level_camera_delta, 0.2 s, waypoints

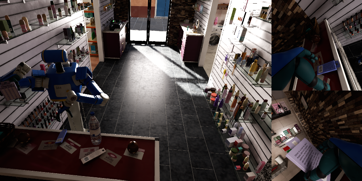R -793 604 938, 49 38 -78, -85 0 -53, 79, tips 15 1 124, 21 94 126, 4 95 125. L -580 986 1119, 10 99 0, 92 -9 38, 84, tips 15 3 124, 21 -96 126, 4 -96 125. Base. Camera 2113, 1 53 85, 100 -1 0

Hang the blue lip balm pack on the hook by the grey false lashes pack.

R500500500500500500485t500517500i500489501m500494500 L476535483500518500501t500500500i500500500m500500500
